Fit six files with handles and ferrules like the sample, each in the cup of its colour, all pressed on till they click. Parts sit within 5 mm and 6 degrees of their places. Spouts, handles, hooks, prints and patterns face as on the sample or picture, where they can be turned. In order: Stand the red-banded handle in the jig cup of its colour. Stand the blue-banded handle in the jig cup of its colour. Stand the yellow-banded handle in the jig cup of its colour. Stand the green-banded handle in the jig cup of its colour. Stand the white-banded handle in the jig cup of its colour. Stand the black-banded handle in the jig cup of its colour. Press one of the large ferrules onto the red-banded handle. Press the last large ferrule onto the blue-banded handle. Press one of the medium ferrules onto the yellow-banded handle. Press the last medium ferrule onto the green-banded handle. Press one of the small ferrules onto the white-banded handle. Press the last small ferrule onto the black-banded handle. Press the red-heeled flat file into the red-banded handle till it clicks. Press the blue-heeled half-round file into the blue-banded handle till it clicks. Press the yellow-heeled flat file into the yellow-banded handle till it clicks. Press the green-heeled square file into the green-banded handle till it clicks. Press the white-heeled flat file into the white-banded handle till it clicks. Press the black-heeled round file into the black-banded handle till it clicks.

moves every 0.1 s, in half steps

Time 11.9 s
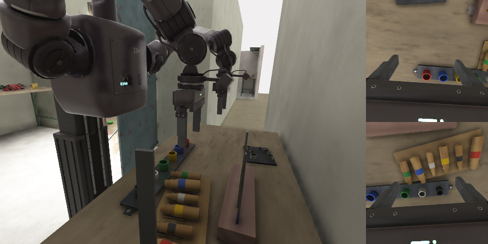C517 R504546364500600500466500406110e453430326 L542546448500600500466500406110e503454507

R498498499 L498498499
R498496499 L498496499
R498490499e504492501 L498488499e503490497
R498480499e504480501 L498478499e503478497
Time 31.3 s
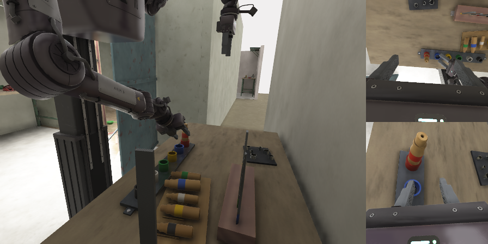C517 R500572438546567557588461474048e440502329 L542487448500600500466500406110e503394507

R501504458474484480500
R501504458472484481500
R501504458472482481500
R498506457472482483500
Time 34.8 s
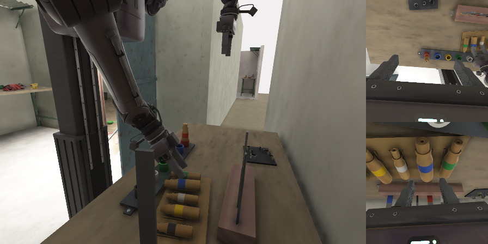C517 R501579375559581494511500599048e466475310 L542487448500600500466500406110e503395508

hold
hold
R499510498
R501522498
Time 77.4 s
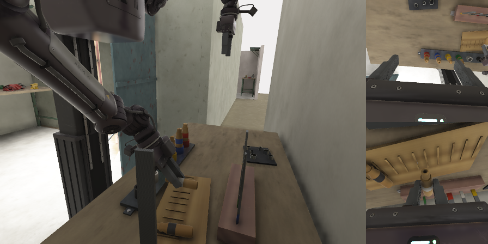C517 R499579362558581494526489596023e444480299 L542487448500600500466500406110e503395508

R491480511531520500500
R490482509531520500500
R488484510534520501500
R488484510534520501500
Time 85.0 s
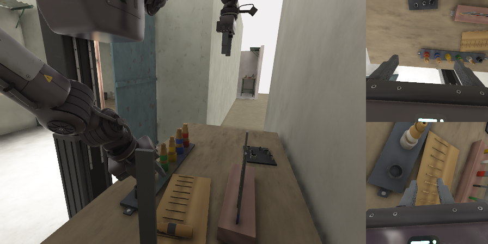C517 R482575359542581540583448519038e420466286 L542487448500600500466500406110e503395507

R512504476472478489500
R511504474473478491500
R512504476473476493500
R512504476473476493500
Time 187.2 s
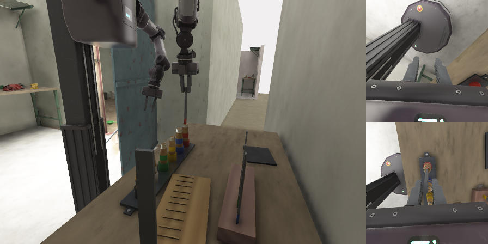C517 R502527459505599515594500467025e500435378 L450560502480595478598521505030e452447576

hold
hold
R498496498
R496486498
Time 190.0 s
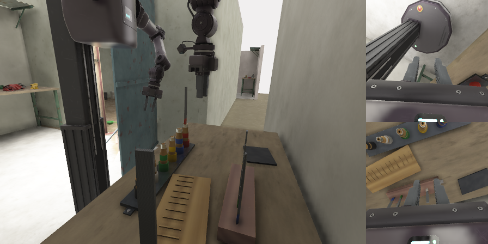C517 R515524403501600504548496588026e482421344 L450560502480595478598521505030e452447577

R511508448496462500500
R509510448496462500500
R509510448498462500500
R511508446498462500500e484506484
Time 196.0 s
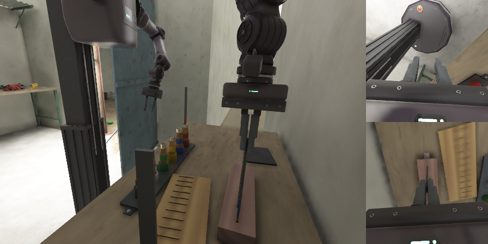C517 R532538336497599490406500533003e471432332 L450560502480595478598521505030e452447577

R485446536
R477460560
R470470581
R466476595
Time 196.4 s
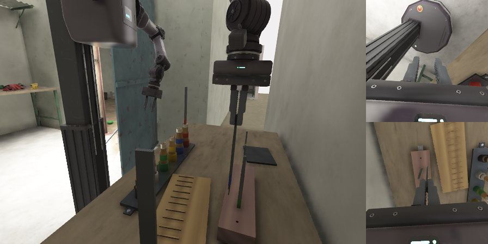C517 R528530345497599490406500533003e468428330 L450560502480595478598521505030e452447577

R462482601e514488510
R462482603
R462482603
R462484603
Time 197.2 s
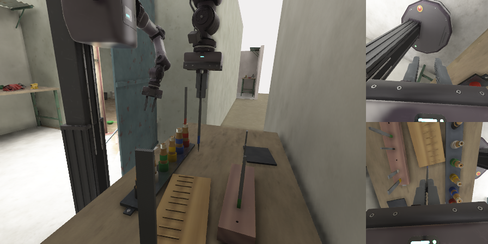C517 R512522393497599490406500533003e481422343 L450560502480595478598521505030e452447577

R462482603e549476567
R462482601e546470577
R460484601e542472581
R462484599e538484583
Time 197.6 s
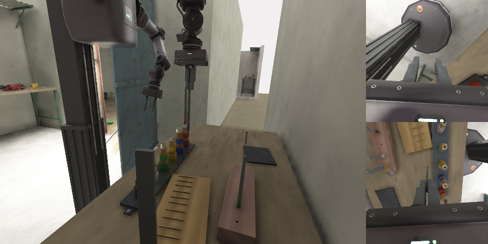C517 R504518416497599490406500533003e491415360 L450560502480595478598521505030e452447576

R464482597e530478591
R466484589e522476587
R470486575
R479490552
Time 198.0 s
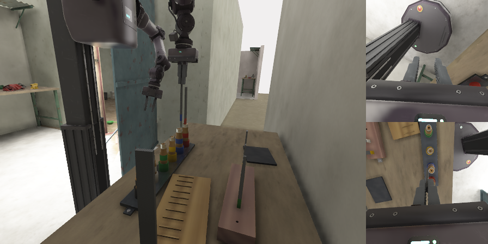C517 R497515436496599489406500533003e497412378 L450560502480595478598521505030e452447577

R485494530
R492496512
hold
hold
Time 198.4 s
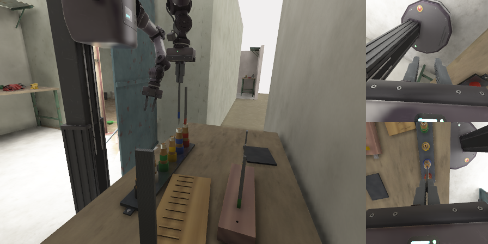C517 R495515440496599490406500533003e497412382 L450560502480595478598521505030e452447576

hold
hold
hold
R500500496
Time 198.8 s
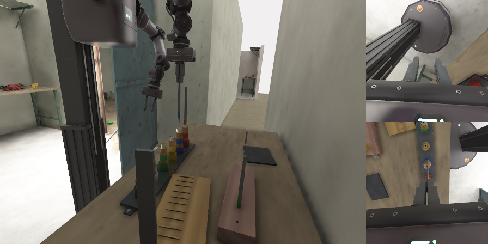C517 R495515440496599490406500533003e498412382 L450560502480595478598521505030e452447577

R500500494
hold
hold
hold
R498506500
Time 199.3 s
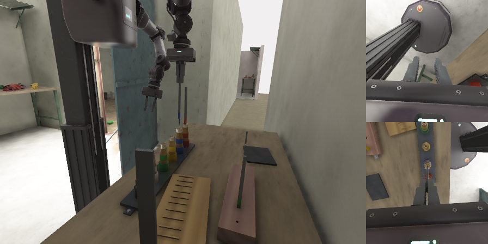C517 R495515440496599490406500533003e498412381 L450560502480595478598521505030e452447576

R498516500
R498520498
R496520496
R496522496
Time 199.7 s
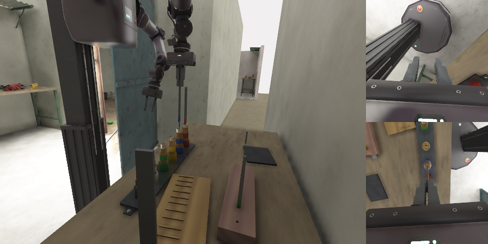C517 R495518440496599490406500533003e498415382 L450560502480595478598521505030e452447576

R498524498
R498528500
R498530498
R496528498
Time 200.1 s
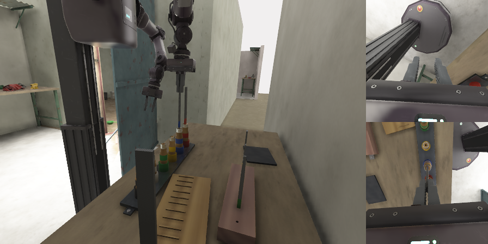C517 R495525440496599490406500533003e500419384 L450560502480595478598521505030e452447576

R498524498
R496522498
R496526496
R498528496
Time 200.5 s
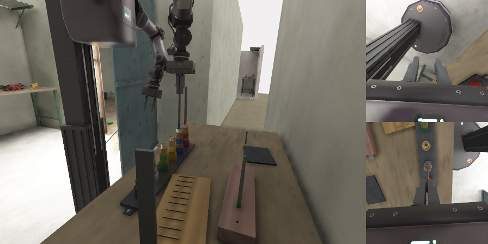C517 R495526440497599489406501533003e500419385 L449560502480595478598521505030e452447576

R498526496
R496516496
R496506494
R496492496
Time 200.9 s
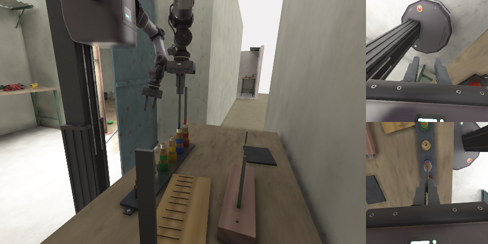C517 R496526440497599490406500533003e500420384 L450560502480595478598521505030e452448576

R496478496
R496470498
R494476498
R494486498
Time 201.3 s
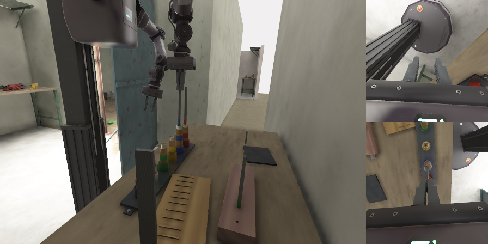C517 R495522440497599490406500533003e499417383 L450560502480595478598521505030e452447577

hold
hold
hold
R498504498
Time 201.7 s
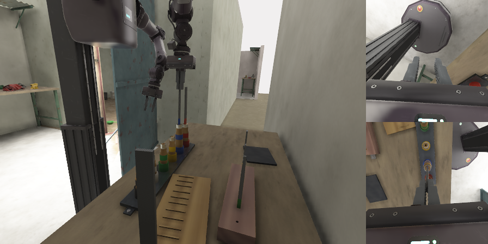C517 R495522440496599490406500533003e499417383 L450560502480595478598521505030e452447577

R496510498
R496514498
R498516498
R498514498
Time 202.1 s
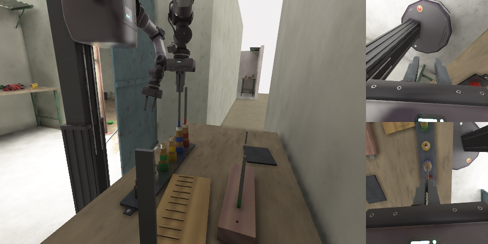C517 R495524440497599490406500533003e500419383 L450560502480595478598521505030e452447577

R498510498500500500523
hold
hold
hold
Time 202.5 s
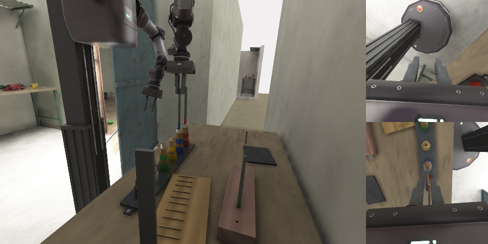C517 R495526440496599490406500533013e500420384 L450560502480595478598521505030e452447577

hold
hold
R498498498
R498486498e498486500
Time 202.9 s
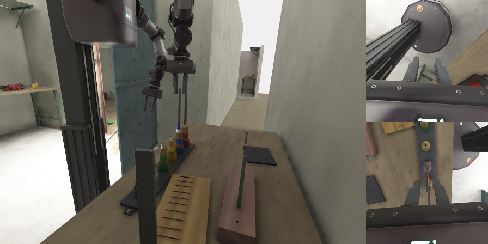C517 R495526440496599490406500533026e500419384 L450560502480595478598521505030e452447576

R498472496
R500458494
R504452490
R522464478
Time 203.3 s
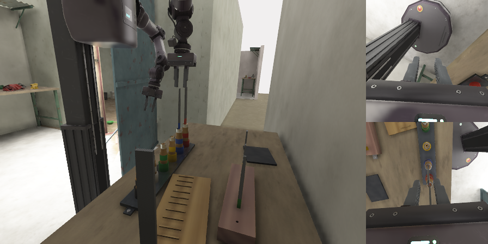C517 R496518439497599490406500533026e498414381 L450560502480595478598521505030e452447576

R539488465
R555514451
R569532441
R575542436
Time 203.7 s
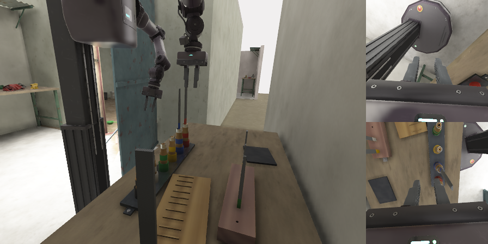C517 R508520430496599490406500533026e497414374 L450560502480595478598521505030e452447576

R575544436
R575542436
R575542436
R575542438
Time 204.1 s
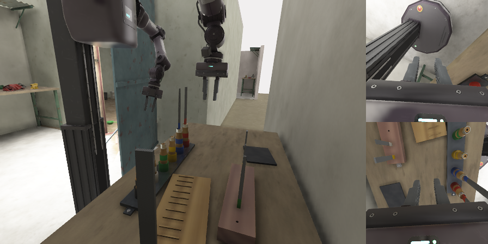C517 R524528417496599490406500533026e497419369 L450560502480595478598521505030e452447576

R575542436e504540492
R575542438e506554496
R573542436e506558498
R567538443e508556508
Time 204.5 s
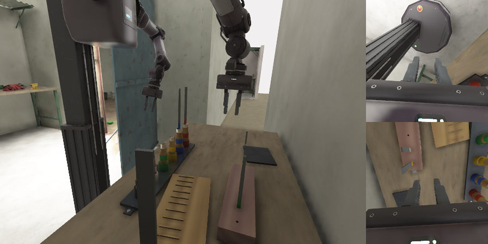C517 R543539402496599490406499533026e498430368 L450560502480595478598521505030e452447577

R557532451e508546518
R539520467
R522510480
R506504492
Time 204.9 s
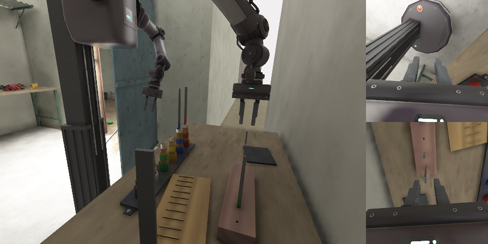C517 R552545394496599490406500533026e499436371 L450560502480595478598521505030e451448577

hold
R498498498
hold
R498500498
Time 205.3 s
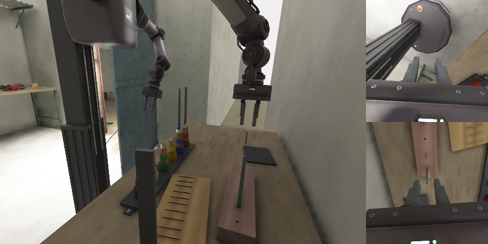C517 R553545394496599490406500533026e499436371 L450560502480595478598521505030e452448577

R498512498
R500526498
R498532500
R498532500
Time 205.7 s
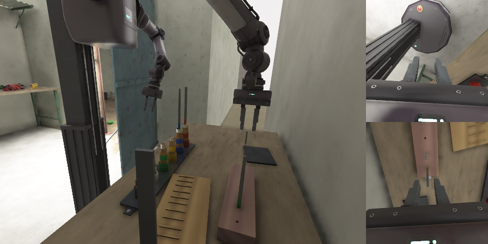C517 R553550394496599490406500533026e499440373 L450560502480595478598521505030e452448577

R498528498e496534510
R496522498
R496514498
R496508498
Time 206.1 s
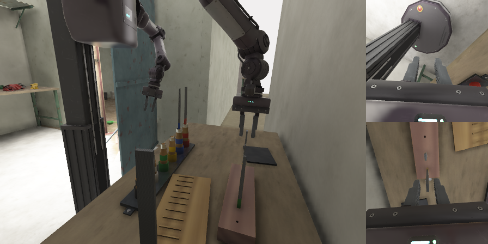C517 R553555394496599490406500533026e499445375 L450560502480595478598521505030e452447577

hold
hold
R498498498502500500474
hold
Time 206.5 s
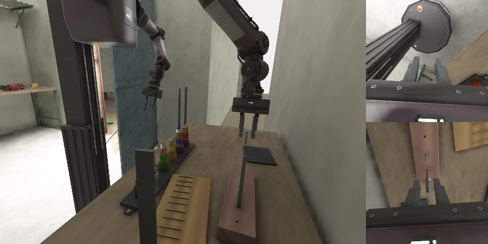C517 R553556394496599490406500533026e499445375 L450560502480595478598521505030e452447577

hold
hold
hold
hold
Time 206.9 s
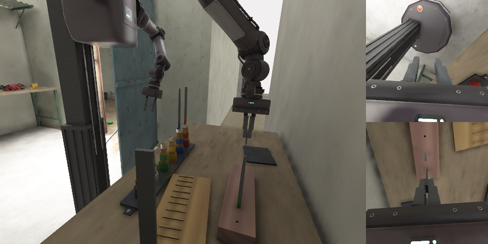C517 R553556394496599491406500533004e499445374 L450560502480595478598521505030e452447577

hold
hold
R496486498
R496472498
R496452498
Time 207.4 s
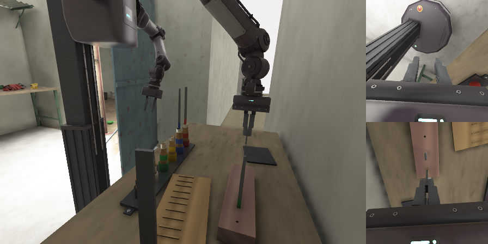C517 R553554394496599491406500533004e499443373 L450560502480595478598521505030e452447577

R494438500
R484436506
R466444509
R446456519
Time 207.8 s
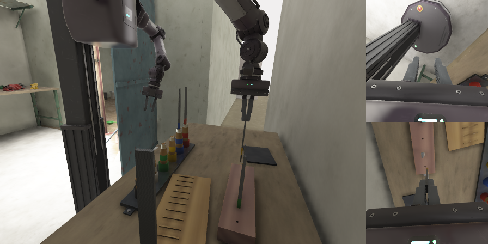C517 R550540395497599490406500533004e497435367 L450560502480595478598521505030e452447577

R427466528
R411474534
R405478538
R401478538
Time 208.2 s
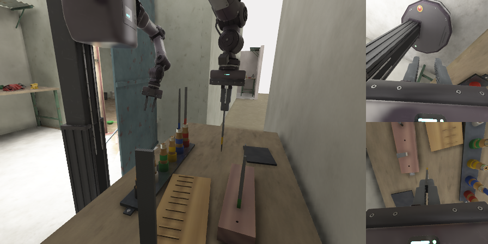C517 R532534403497599490406500533004e493431358 L450560502480595478598521505030e452447577

R401478540
R403480540
R403480538e502476508
R401478538e506470518
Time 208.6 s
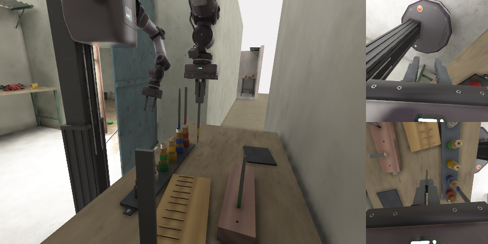C517 R511530412497600491406500533004e492428356 L450560502480595478598521505030e452447576

R405478538e508482520
R413482534500500500500e509482524
R427484528e511476530
R450488519e508486520
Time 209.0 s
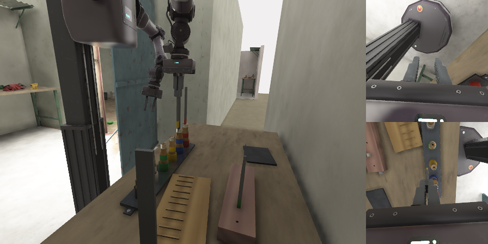C517 R492525420497599490406501533004e494423361 L450560502480595478598521505030e452447576

R470494509e504498510
R484496502e502500506
hold
R498500498
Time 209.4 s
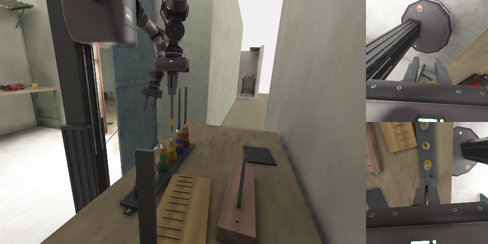C517 R488525421497599490406500533004e494422363 L450560502480595478598521505030e452447576

hold
R498500500
R498508500
R498516500
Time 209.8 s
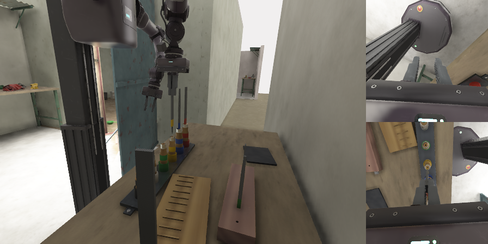C517 R489525421497599490406500533004e495423363 L450560502480595478598521505030e452447576

R498518500
R498518498
R498522498
R498526500
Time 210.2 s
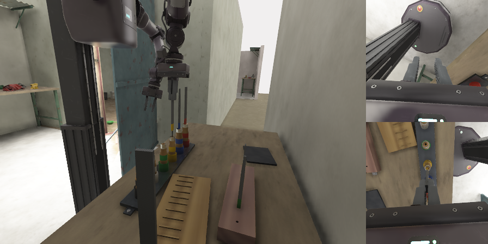C517 R489530421497599490406500533004e496426364 L450560502480595478598521505030e452447576

R498530500
R498530498
R496528498
R498524498
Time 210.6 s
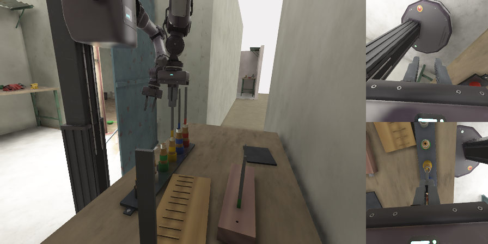C517 R489536422496599490406500533004e497430366 L450560502480595478598521505030e452447576

R498524498
R498530496
hold
R498528496
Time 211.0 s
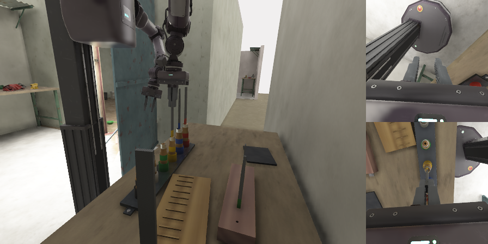C517 R489536422497599490406500533004e497430366 L449560502480595478598521505030e453447576

R498520496
R498508496 L500498498
R496494496
R496480498
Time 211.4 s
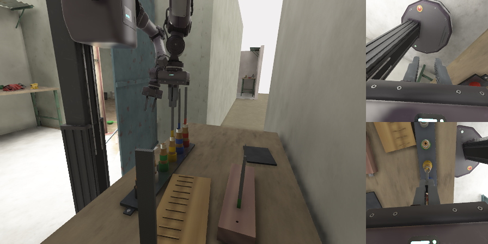C517 R489536422496599490406500533004e496430365 L450560502480595478598521505030e452448576

R496472498
R496476500
R496486498
hold
